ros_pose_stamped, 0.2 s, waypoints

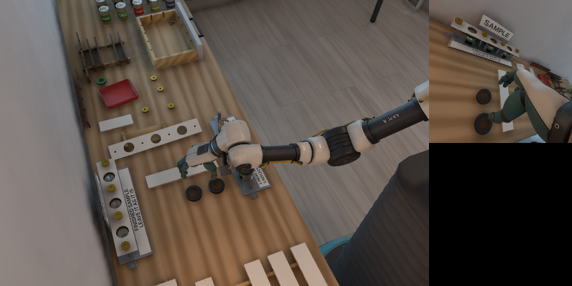R 613 -395 106, 1 1 -100, 90 -44 1, 73, tips 15 2 124, 24 91 125, 6 91 125, -10 40 66, -22 39 60. Base. Camera 797 242 1158, -21 -56 -80, -94 35 0
pose: {position: {x: 0.6131, y: -0.3949, z: 0.1062}, orientation: {x: -0.850, y: -0.527, z: -0.007, w: 0.001}}
gripper: {position: 0.0734}
thumb: {thumb_x: 0.0148, thumb_y: 0.0025, thumb_z: 0.1245}
index: {index_x: 0.0237, index_y: 0.0906, index_z: 0.1253}
middle: {middle_x: 0.0060, middle_y: 0.0911, middle_z: 0.1253}
ring: {ring_x: -0.0099, ring_y: 0.0402, ring_z: 0.0660}
little: {little_x: -0.0216, little_y: 0.0387, little_z: 0.0596}
base: {forward: 0.0000, left: 0.0000, turn_left: 0.000}

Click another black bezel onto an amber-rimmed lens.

pose: {position: {x: 0.6340, y: -0.3948, z: 0.0710}, orientation: {x: -0.865, y: -0.501, z: -0.002, w: -0.007}}
gripper: {position: 0.0735}
middle: {middle_x: 0.0059, middle_y: 0.0918, middle_z: 0.1250}
ring: {ring_x: -0.0099, ring_y: 0.0409, ring_z: 0.0660}
little: {little_x: -0.0213, little_y: 0.0387, little_z: 0.0595}
base: {forward: -0.0001, left: 0.0000, turn_left: 0.000}
